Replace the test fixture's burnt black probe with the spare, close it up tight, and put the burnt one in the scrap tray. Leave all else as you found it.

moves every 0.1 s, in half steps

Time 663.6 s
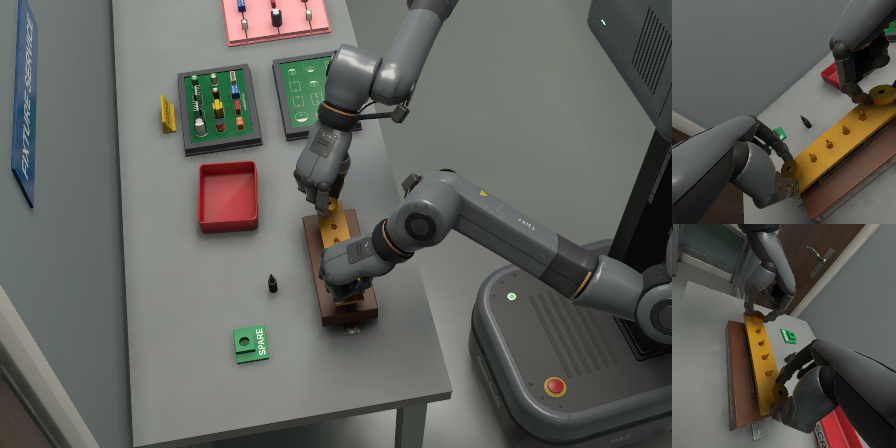C554 R486794477498600496447495415010t517528623i525565625m506545564r486543557e544757577 L493794436495600499599505510011t517473624i525436625m506455564r486457557e603769411

R500502500500498500500t503514497i499486495 Lt503485496i499515495
Rt501505499i500495499 Lt501495499i500505499
Rt500499500i500501500 Lt500501500i500499500
Rt500499500i500501500 Lt500501500i500499500
Rt500498500i500502500 Lt500502500i500498500
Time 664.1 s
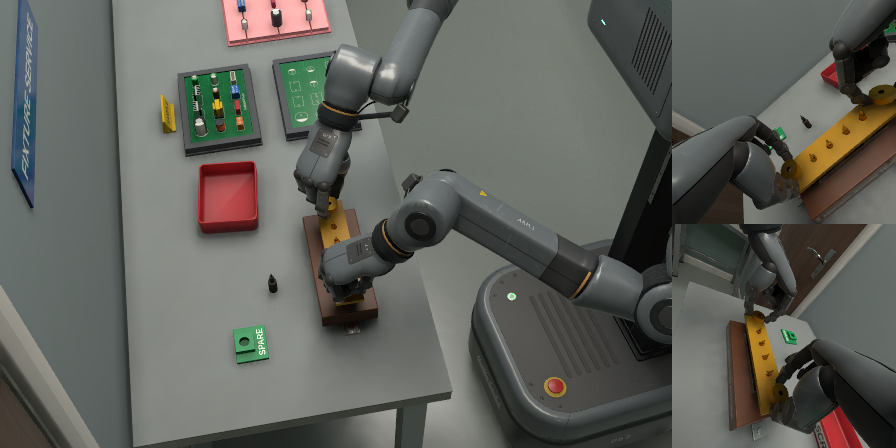C554 R486794477498600496448495415012t516527623i525566625m506545564r486543557e544757577 L493794436495600499599505510013t517475624i525435625m506455564r486457557e603769411

Rt500498500i500502500 Li500498500
R498500499500502500500t500494500i500505500m500500502r500499502 Lt501505500i501495500m500500502r500501501
R502498501i500505500m500499505r500499505 L503498497t500506500i500494500m500501505r500501505
R519496506m500500506r500499505 L519498481t500504500m500500506r500503507
